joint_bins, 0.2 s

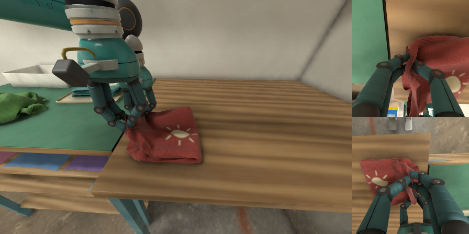R joints 95 11 -78 80 86 -85 -5, 383 131 104, 0 0 -100, -6 100 0, 0, tips 0 -6 146, 12 6 148, -12 1 145. L joints 78 45 -75 86 -99 80 -29, 497 146 42, 0 0 -100, 6 -100 0, 0, tips 0 7 147, 12 -5 147, -12 -5 147. Torso joints 483. Base. Head 6 36. Camera 195 9 255, 81 8 -58, 10 -100 0

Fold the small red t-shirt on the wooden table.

128 128 128 128 128 128 128 0 128 128 128 128 128 128 128 128 128 128 128 128 127 128 128 127 0 128 126 126 128 130 127 128 130 127 128 128 128 128 128 128
